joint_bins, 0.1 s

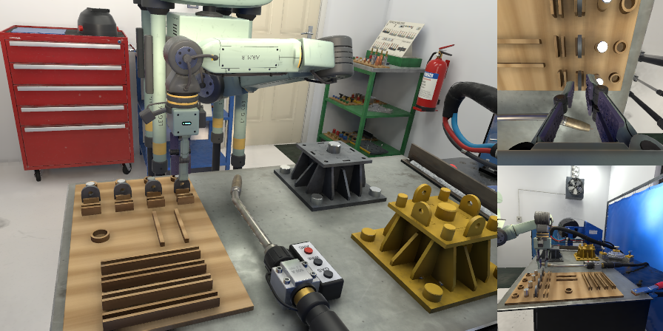R joints -42 107 76 132 68 88 -1, 527 -156 81, 0 0 -100, -100 1 0, 20. Torso joints 591. Base. Camera 1265 -314 432, -84 36 -40, 36 93 8

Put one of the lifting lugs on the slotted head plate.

128 127 131 129 131 126 127 42 128 128 128 128
